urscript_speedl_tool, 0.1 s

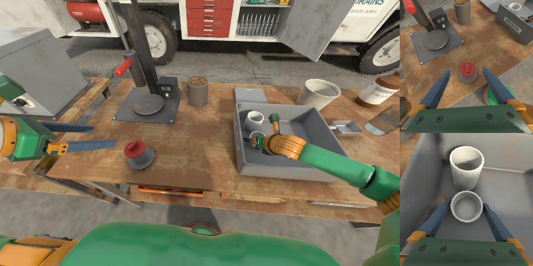R 243 466 325, 5 77 63, 100 -1 -7, 80. L -263 277 205, 33 76 56, 86 1 -51, 80. Camera 492, 0 79 61, 100 0 0

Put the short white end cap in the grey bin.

speedl(in_tool([0.057, -0.001, -0.070, 0.00, 0.00, 0.00]), a=5) # right
rq_move(0) # right
speedl(in_tool([0.000, 0.000, 0.000, 0.00, 0.00, 0.00]), a=5) # left
rq_move(0) # left
